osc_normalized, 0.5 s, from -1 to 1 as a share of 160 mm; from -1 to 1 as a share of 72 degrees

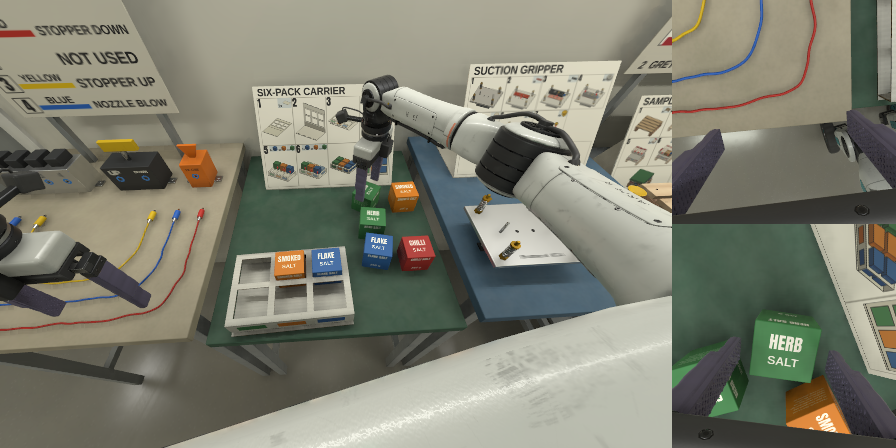R 627 -244 83, 0 0 -100, 70 -71 0, 88. L 389 325 173, 0 0 -100, -16 -99 0, 128. Base. Head -15 52. Camera 143 -19 576, 60 -16 -79, -26 -97 0

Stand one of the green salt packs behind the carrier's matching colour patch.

[-0.001, -0.001, -0.109, -0.001, -0.004, 0.000, 0.24, 0.000, 0.000, 0.000, 0.000, 0.000, 0.000, -1.00, 0.000, 0.000, 0.000, 0.000, 0.000]
